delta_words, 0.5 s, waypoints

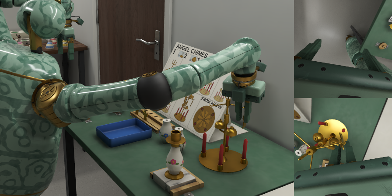R 291 464 1100, 12 98 17, 83 0 -55, 14. L -349 434 1714, 0 100 0, 54 0 -84, 110. Base. Camera 636, 0 35 94, 100 -1 0

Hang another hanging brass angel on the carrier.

R left 8 up 68 away 9 ccw 2 open 3 L right 0 B500500500
